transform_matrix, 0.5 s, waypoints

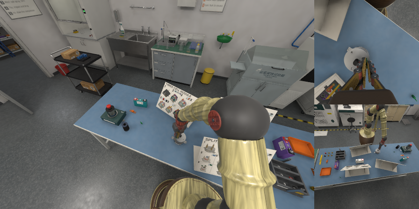R 461 138 107, 0 -1 -100, -47 88 -1, 3. Base. Camera 54 210 922, 65 15 -75, 22 -97 0
matrix: -0.884 -0.468 0.002 0.461 -0.468 0.883 -0.007 0.138 0.001 -0.008 -1.000 0.107; gripper: 0.003
base: 0.000 0.000 0.000

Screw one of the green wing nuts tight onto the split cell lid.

matrix: -0.884 -0.468 0.000 0.461 -0.468 0.884 0.000 0.139 0.000 0.000 -1.000 0.109; gripper: 0.018
